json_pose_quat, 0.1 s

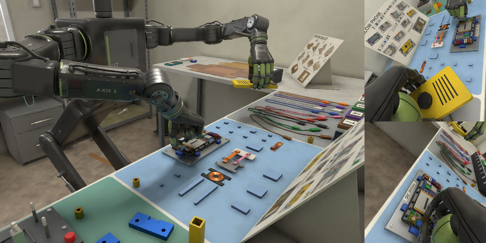R 456 -153 37, 0 1 -100, 21 98 1, 4, tips 17 34 106, 18 61 108, 7 44 69, -10 41 60, -22 40 55. L 525 230 145, -2 -1 -100, -53 85 0, 67, tips 16 -7 124, 21 -90 125, 4 -90 125, -12 -90 122, -27 -85 109. Base. Camera 784 -699 388, -48 78 -40, 85 52 1
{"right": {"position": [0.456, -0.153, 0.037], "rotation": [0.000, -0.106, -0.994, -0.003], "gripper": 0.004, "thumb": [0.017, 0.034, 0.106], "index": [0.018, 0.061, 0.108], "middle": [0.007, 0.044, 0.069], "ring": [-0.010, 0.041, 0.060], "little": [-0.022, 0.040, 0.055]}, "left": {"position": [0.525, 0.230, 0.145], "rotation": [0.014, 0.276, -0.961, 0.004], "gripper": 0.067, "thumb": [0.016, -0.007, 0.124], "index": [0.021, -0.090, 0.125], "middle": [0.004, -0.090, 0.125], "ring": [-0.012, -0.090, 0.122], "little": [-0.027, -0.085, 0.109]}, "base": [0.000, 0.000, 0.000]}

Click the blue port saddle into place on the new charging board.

{"right": {"index": [0.017, 0.061, 0.108], "middle": [0.007, 0.043, 0.074], "ring": [-0.010, 0.041, 0.064], "little": [-0.022, 0.040, 0.058]}, "left": {"gripper": 0.052, "thumb": [0.020, -0.069, 0.100], "index": [0.020, -0.053, 0.119], "middle": [0.004, -0.069, 0.122], "ring": [-0.011, -0.080, 0.121]}}
